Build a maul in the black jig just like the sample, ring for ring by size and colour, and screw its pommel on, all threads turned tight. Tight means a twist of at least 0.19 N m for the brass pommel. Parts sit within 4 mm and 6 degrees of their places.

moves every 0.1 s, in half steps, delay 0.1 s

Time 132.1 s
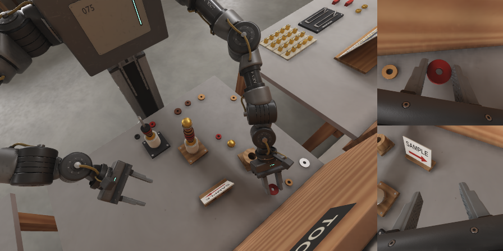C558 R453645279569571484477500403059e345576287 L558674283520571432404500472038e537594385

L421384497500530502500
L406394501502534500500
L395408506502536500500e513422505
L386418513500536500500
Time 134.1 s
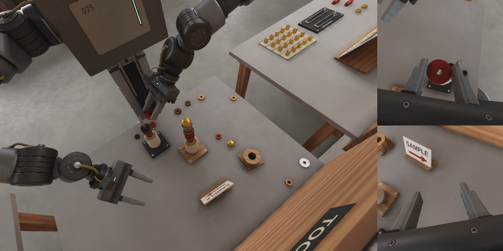C558 R452645279569571484477500403059e345576287 L452623339445570456438501578038e545550390

L479510512e492508488
hold
L500502502
hold
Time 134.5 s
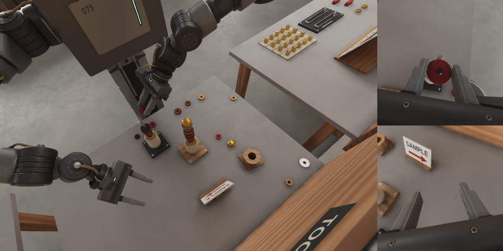C558 R452645278569571484477500403059e345576287 L446625344443571459442500581038e543551387

L498500500
L489500492
L481500484
L475502481
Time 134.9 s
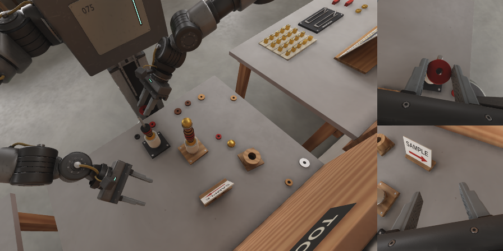C558 R453645279569571484477500403059e345576287 L446625343442571459442500581038e542552386

L475504483
L480504488
L489504492
L496506497
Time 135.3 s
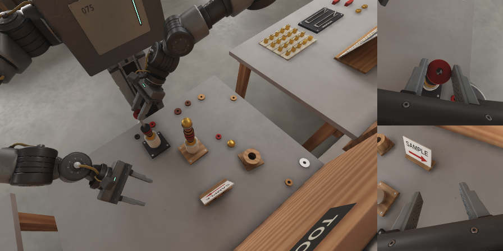C558 R452645279569571484477500403059e345576287 L441626340443571459442500581038e537552382

L500510500
L500512500
L500512500
L500508500
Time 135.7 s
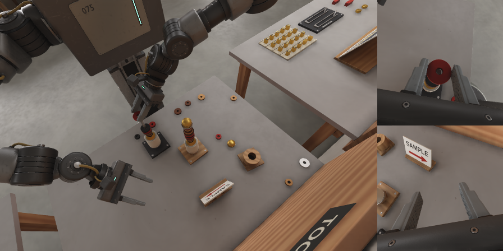C558 R453645279569571484477500403059e345576287 L440628339443571459442500581038e537554381

hold
hold
hold
L500506500
L500516500
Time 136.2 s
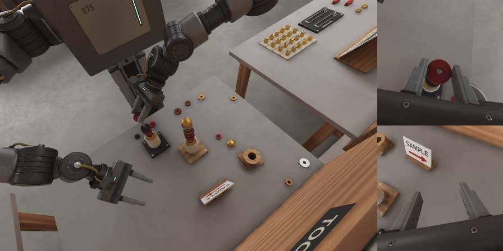C558 R452645279569571484477500403059e345576287 L440629339443571459442500581038e537555381

L500536500
L500556500
L500566500e501560496
L502562500
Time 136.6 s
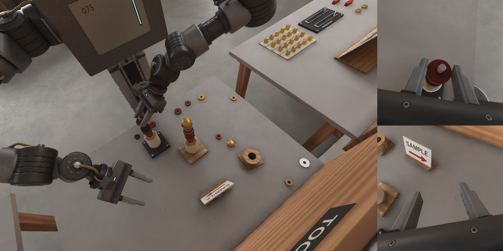C558 R452645279569571484477500403059e345576287 L440637339442571459442500581038e537563381

L500544502
L500528502500500500515
hold
hold
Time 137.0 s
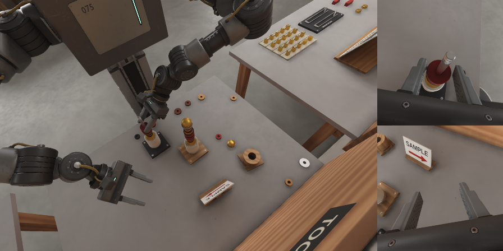C558 R452645279569571484477500403059e345576287 L440646339442571459442500581050e537572381

hold
L502498502500500500506
R500500500 L511488508
L523476519500502500500
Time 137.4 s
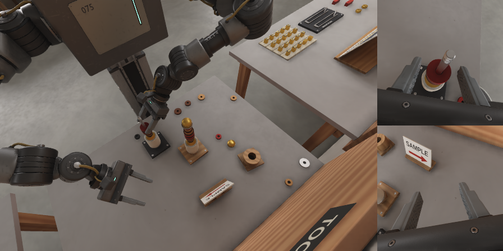C558 R452645279569571484477500403059e345576287 L440646340442571459442500581059e537572381

L540478544500512500500
L554492569500526500500
L555524588500542500500e560508568
L547552594500556500500
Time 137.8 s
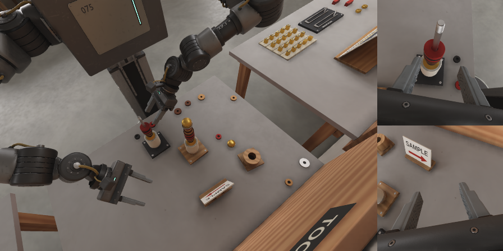C558 R452645278569570484477500403059e345576287 L449643350438571466452500588059e546569389

L539564593500562500500
L535566586500562500500
L533570582500562500500
L536574580502562500500
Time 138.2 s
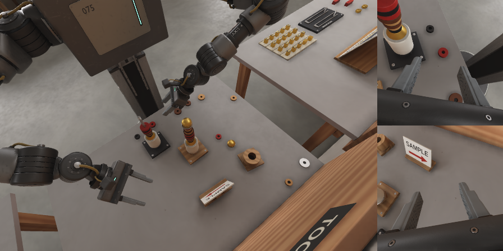C558 R452645279569571484477500403059e345576287 L457656369429571495494501600059e554574399

L536580578500560500500e486534487
L533582573500554500500e479544482
L522568553500540500500
L513548527500524498500
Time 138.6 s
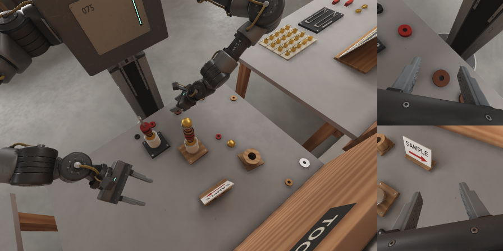C558 R453645278569571484477500403059e345576287 L464673385433570524534500594059e551581397

L504524509500510498500
L502508502
hold
hold
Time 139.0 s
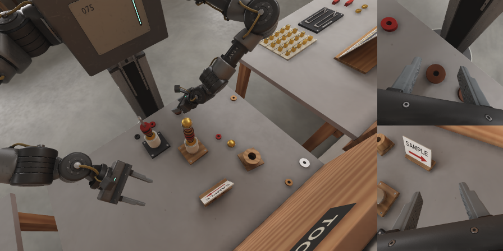C558 R452645278569571484477500403059e345576287 L465677387435571529541500591059e549585395

L496508501
L493518503
L493536503
L496546501
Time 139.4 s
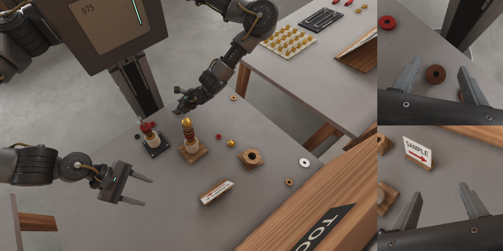C558 R452645279569571484477500403059e345576287 L465680388435571529541500591059e548586394

L498542502
L498528500500500500460
L498514500500500500460
L500504500500500500460
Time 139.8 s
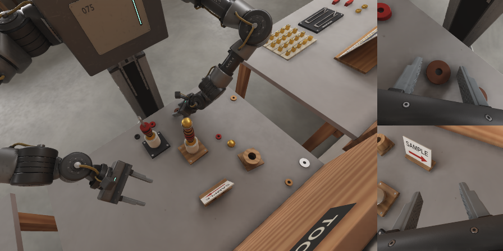C558 R453645279569571484477500403059e345576287 L464688388435570529541500591049e546592394

L502500500498500500460
L502500500498500500490
L500500500500500500490
L500496500500500500490
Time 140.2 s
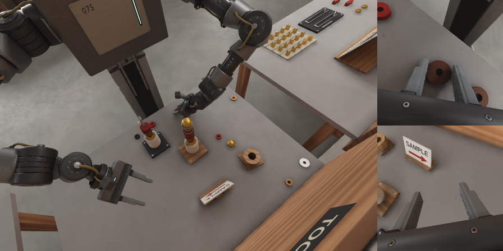C558 R452645279569571484477500403059e345576287 L464688388435571529541500591038e546593394

L499482496500496500500
L496460487500492500500
L490428470500482500500
L485402452500472500500
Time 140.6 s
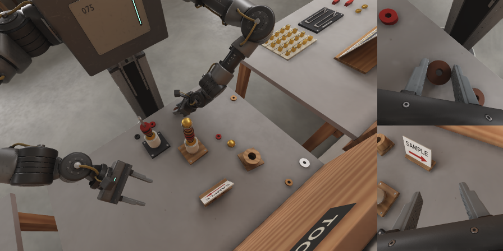C558 R452645278569571484477500403059e345576287 L464682386434571526537500593038e547590394

L481386437500464500500
L477382428500460500500e522432512
L474382422500456502500e515434507
L475386420500454502500
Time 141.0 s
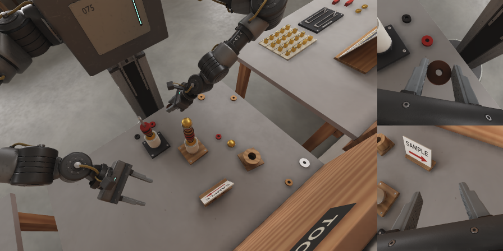C558 R453645279569571484477500403059e345576287 L459658372430571508511500599038e552578398

L473388417500454502500
L471390415500456500500
L467398414502462500500
L464412420500468500500
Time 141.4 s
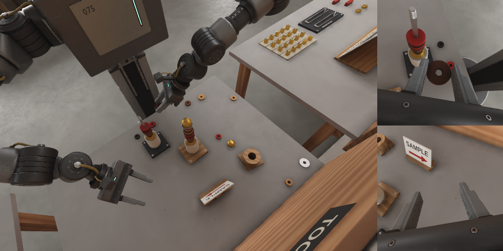C558 R453645279569571484477500403059e345576287 L454635355431571485479500598038e552565397

L466440434500476502500e466456465
L473472460500486502500e473476472
L485492481500494500500e483494483
Le497502495
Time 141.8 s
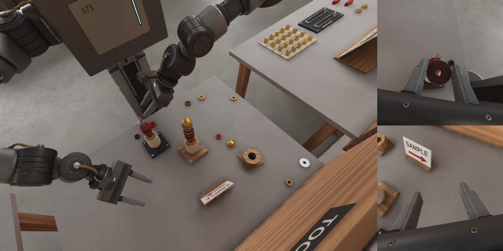C558 R452645278569570484477500403059e345576287 L447625343434571476465500594038e546555390

hold
hold
hold
hold
L487502495
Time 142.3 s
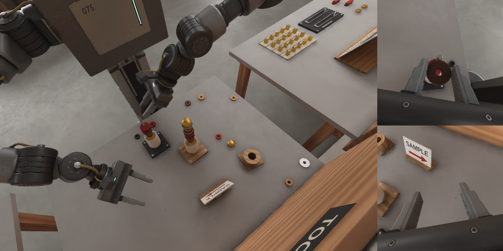C558 R452645279569571484477500403059e345576287 L447625343434571475465500594038e545556389

L475502491
L466502487
L468504488
L475506491
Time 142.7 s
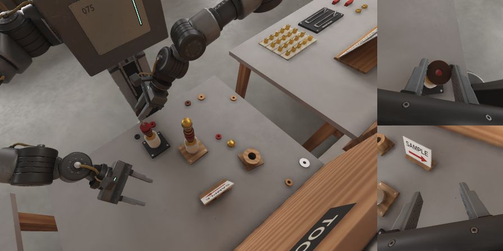C558 R452645278569571484477500403059e345576287 L442625341434571476465500594038e542556386

L487506495
L496508499
L500510500
L500510500
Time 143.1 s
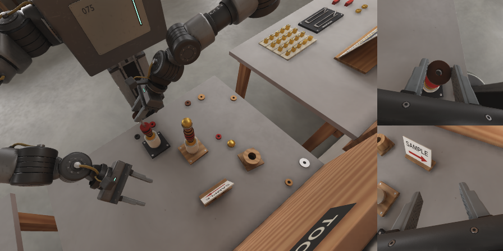C558 R452645279569571484477500403059e345576287 L439627340434571475465500594038e539558383

L500510500
L500508500
hold
hold
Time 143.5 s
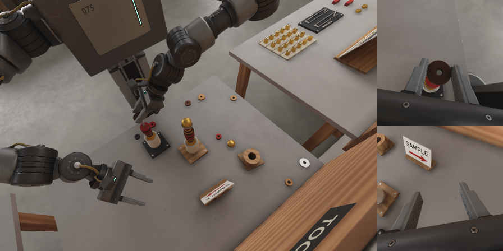C558 R452645278569571484477500403059e345576287 L439629340434571475465500594038e539559382

hold
L500512500
L500528500
L500552502e499538496
Re502500500 L500568500e497550495
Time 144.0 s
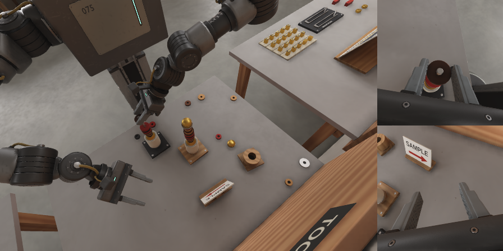C558 R452645279569571484477500403059e345576287 L439633340434571475465500594038e539562382

L500562500e496550497
L500542500500498500515e500532500
L500520502
hold
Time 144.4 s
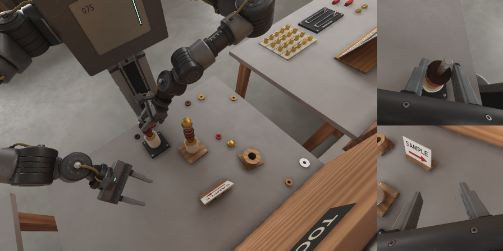C558 R453645278569571484477500403059e345576287 L439644340434571475464500593038e538571381

hold
hold
hold
L502496500
L511488504
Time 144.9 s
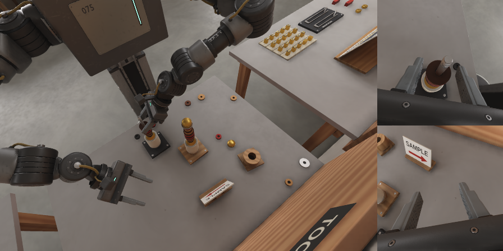C558 R452645278569571484477500403059e345576287 L439644340434571475464500593053e538571381

L523478508
L545460519
L569446532500500498500
L593452548501502496500
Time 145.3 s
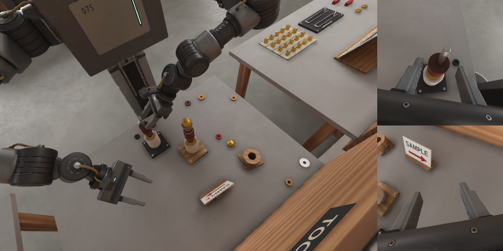C558 R452645278569570484477500403059e345576287 L446638342434571475464500593053e542567385

L606470563501502494500e572454595
L615486571503500493500e569466607
L614494573503500493500e564472614
L616504575503500493500e556480621
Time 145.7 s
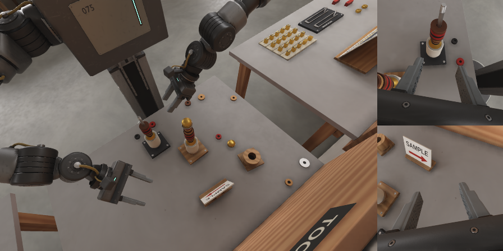C558 R452645279569571484477500403059e345576287 L469632355438574476464500593053e557558404

L616510577504500491500e546484621
L615516579506502491500e538492621
L614522577506502491500e531494618
L614528577504500491500
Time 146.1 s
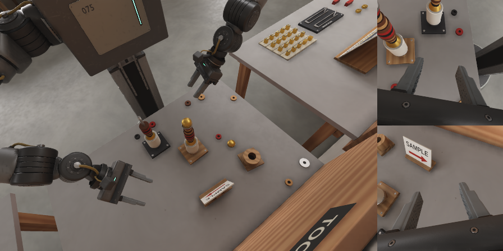C558 R452645279569570484477500403059e345576287 L492634371442578478465500594053e567555430

L612532576504500489500
L610538574504500489500
L610546574506500491500e501528592
L606558573506500491500
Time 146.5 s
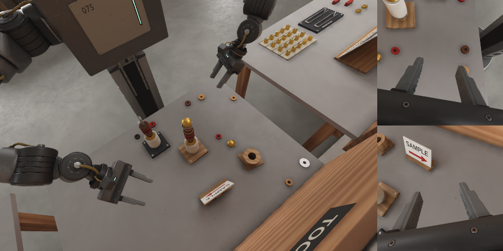C558 R452645279569571484477500403059e345576287 L515641387448583479464501593053e570556453

L601568570504500491500
L581576556503502493500e497536538
L561580542503502494500e501540518
L536568523503500494500e498530500
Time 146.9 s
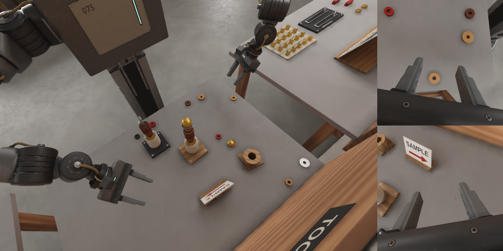C558 R453645279569571484477500403059e345576287 L534655400451585482465500594053e569564467

L516546511
L504522503
hold
L500500500
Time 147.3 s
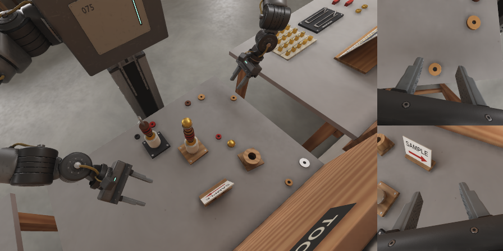C558 R452645278569571484477500403059e345576287 L538663402453586482465500594053e570568467

hold
hold
R500510500e502510500 L500510500e500510500
R500526500e502526500 L500526500e500524500
R500544500e502542500 L500542500e500540498
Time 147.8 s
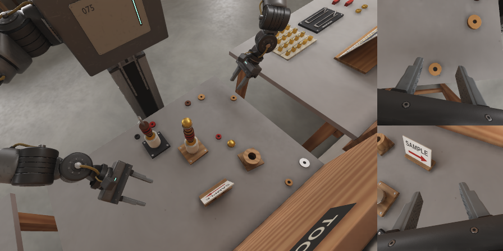C558 R452647279569571484477500403059e345576287 L537665402453587482465500593053e570569467

R500548500e502544500 L500548498e500542498
R500546500e502544500 L500548500e500544498
R500542500e500544500 L500544500e500544500
R500534500e500540500 L500534502e499540504
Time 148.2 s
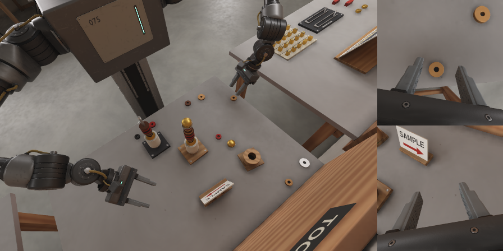C558 R453657279569571484477500403059e345585287 L538675402453586482465500594053e570578466

R500520500e500526500 L500520500e499528506
Re500512500
hold
hold
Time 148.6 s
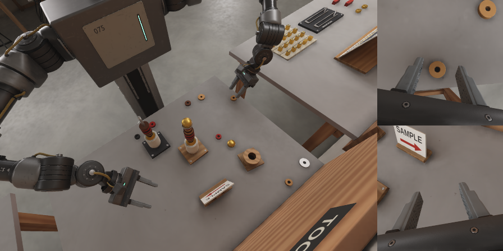C558 R453660278569570484477500403059e345591287 L538678402453587482465500593053e570584467

hold
L498504500
L496520499
L494538499
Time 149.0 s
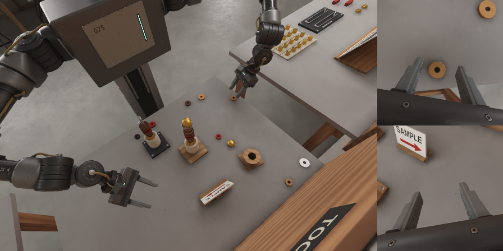C558 R453660279569571484477500403059e345591287 L537679402453586482465500593053e570584467

L494546497
L498546498500500500460
L500528500500500500460
L500510502500500500460
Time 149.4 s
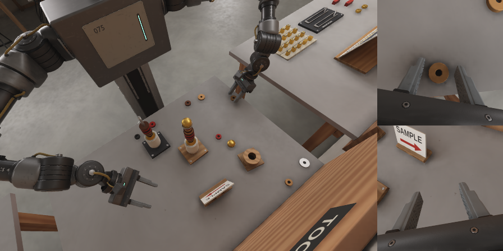C558 R453661278569571484477500403059e345591287 L537688401453586483465500594042e570588463

L498500500500500498466
L498498500
L495486495
L487472491
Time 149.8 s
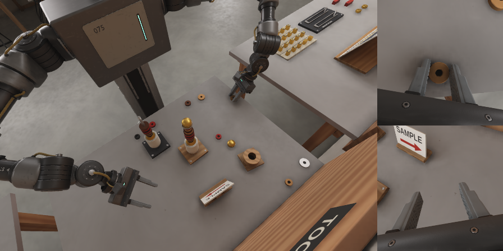C558 R452661279569571484477500403059e345591287 L536688401454587483465500594031e570588463

L468452478498502500500
L446436463500506502500
L428426450500508502500e505466452
L416422439500508500500
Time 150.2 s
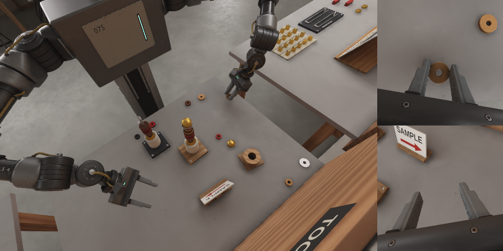C558 R453660279569571484477500403059e345591287 L528677396453587483467500594031e570585461

L408424436500508500500
L404426435500508500500
L404428437500508502500e488458402
L404430435500508502500
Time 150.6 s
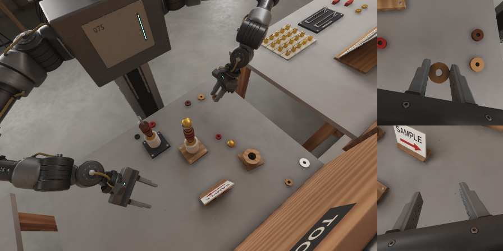C558 R452661278569571484477500403059e345591287 L509661382453587486472500596031e570578445

L402432435500510502500
L401434434500510500500
L401434434500510500500
L401436434500510500500e443450393
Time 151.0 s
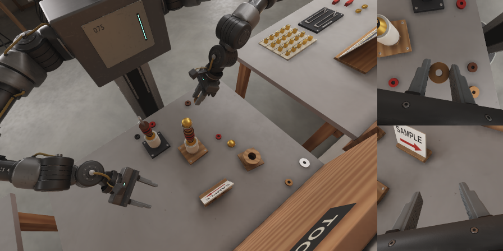C558 R453661278569571484477500403059e345591287 L489647369452587490479500598031e565569422

L401438434500508502500e434450400
L399438432500508502500
L399442434500508502500
L398446436500508500500
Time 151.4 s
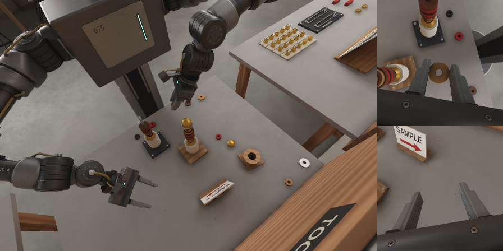C558 R453660278569571484477500403059e345591287 L468634354451587493485499599031e551558400

L405454441498506500500
L414464449498504500500
L437480466
L461494480500502502500
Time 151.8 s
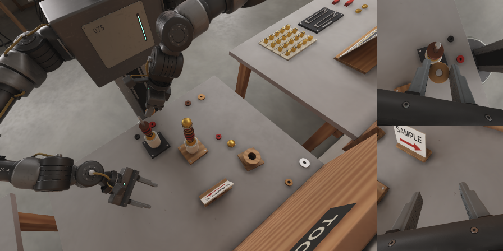C558 R452661278569571484477500403059e345591287 L448625343451587495490500599031e534552384

L483500491
hold
hold
hold
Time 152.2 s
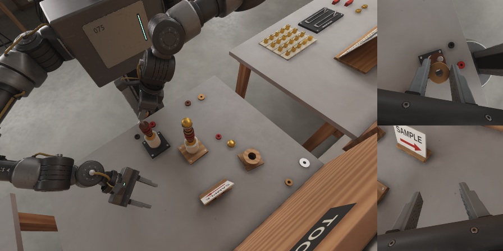C558 R453661278569571484477500403059e345591287 L445625341450587495490500600031e530552381

L490500500e491494496
L482502499e481494490
L476502497
L476502497
